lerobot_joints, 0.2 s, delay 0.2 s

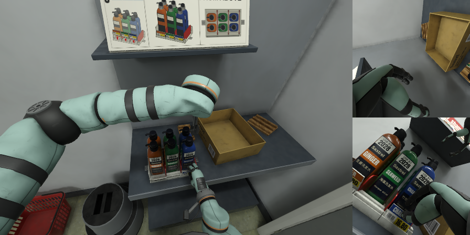R joints -19 15 -32 121 -56 -36 84, 377 -138 877, 71 9 -70, 71 -9 70, 12, tips 13 27 104, 18 52 105, 4 52 105. L joints 96 14 -65 94 60 -94 38, 487 -163 1171, 76 22 -61, -29 96 -2, 63, tips 13 -2 105, 17 -78 105, 3 -77 105. Torso joints 302. Base. Head -11 38. Camera 112 -18 1439, 73 -15 -67, -19 -98 1
{"right_j1.pos": -18.6, "right_j2.pos": 14.6, "right_j3.pos": -31.9, "right_j4.pos": 121.0, "right_j5.pos": -56.2, "right_j6.pos": -35.7, "right_j7.pos": 84.0, "right_grip.pos": 15, "right_thumb_x.pos": 12.7, "right_thumb_y.pos": 27.3, "right_thumb_z.pos": 104.0, "right_index_x.pos": 17.7, "right_index_y.pos": 51.7, "right_index_z.pos": 105.1, "right_middle_x.pos": 3.8, "right_middle_y.pos": 51.6, "right_middle_z.pos": 105.4, "left_j1.pos": 95.7, "left_j2.pos": 13.6, "left_j3.pos": -64.6, "left_j4.pos": 94.3, "left_j5.pos": 60.5, "left_j6.pos": -94.3, "left_j7.pos": 38.3, "left_grip.pos": 78, "left_thumb_x.pos": 12.9, "left_thumb_y.pos": -1.5, "left_thumb_z.pos": 104.6, "left_index_x.pos": 17.4, "left_index_y.pos": -77.6, "left_index_z.pos": 105.3, "left_middle_x.pos": 3.0, "left_middle_y.pos": -77.1, "left_middle_z.pos": 105.5, "t1.pos": 302.1, "forward.pos": 0.0, "left.pos": 0.0, "turn_left.pos": 0.0, "pan.pos": -11.2, "tilt.pos": 37.8}

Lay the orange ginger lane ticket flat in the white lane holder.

{"right_j1.pos": -14.8, "right_j2.pos": 24.1, "right_j3.pos": -35.1, "right_j4.pos": 123.8, "right_j5.pos": -47.3, "right_j6.pos": -26.0, "right_j7.pos": 88.3, "right_grip.pos": 21, "right_thumb_x.pos": 12.7, "right_thumb_y.pos": 24.3, "right_thumb_z.pos": 104.1, "right_index_x.pos": 17.7, "right_index_y.pos": 53.7, "right_index_z.pos": 105.1, "right_middle_x.pos": 3.8, "right_middle_y.pos": 54.6, "right_middle_z.pos": 105.4, "left_j1.pos": 95.7, "left_j2.pos": 13.6, "left_j3.pos": -64.6, "left_j4.pos": 94.2, "left_j5.pos": 60.4, "left_j6.pos": -94.1, "left_j7.pos": 38.2, "left_grip.pos": 79, "left_thumb_x.pos": 13.0, "left_thumb_y.pos": -1.9, "left_thumb_z.pos": 104.6, "left_index_x.pos": 17.3, "left_index_y.pos": -77.7, "left_index_z.pos": 105.3, "left_middle_x.pos": 3.0, "left_middle_y.pos": -78.0, "left_middle_z.pos": 105.5, "t1.pos": 302.0, "forward.pos": 0.0, "left.pos": 0.0, "turn_left.pos": 0.0, "pan.pos": -11.2, "tilt.pos": 37.8}
